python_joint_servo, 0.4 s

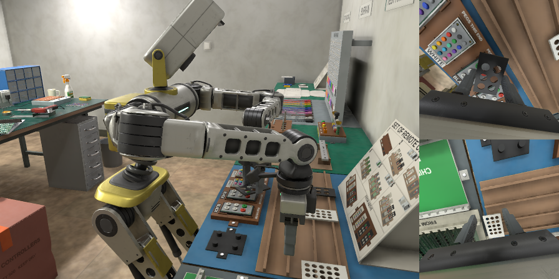R joints 110 52 -116 92 -78 80 -150, 480 -295 885, 0 0 -100, -10 99 0, 56. L joints 86 14 -88 108 87 -93 -39, 343 -15 864, 0 1 -100, 73 -68 0, 56. Torso joints 329. Base. Camera 518 -908 1300, -32 90 -30, 94 33 -1
right.servo_j([1.922, 0.905, -2.032, 1.600, -1.356, 1.392, -2.620])
right.gripper.move(0.056)
left.servo_j([1.502, 0.236, -1.535, 1.882, 1.512, -1.616, -0.678])
left.gripper.move(0.056)
torso.move(0.329)
base.move(0.000, 0.000, 0.000)

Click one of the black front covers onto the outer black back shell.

right.servo_j([1.922, 0.905, -2.032, 1.601, -1.356, 1.391, -2.620])
left.servo_j([1.490, 0.010, -1.585, 1.750, 1.487, -1.572, -1.246])
left.gripper.move(0.054)
base.move(0.000, 0.000, -0.001)
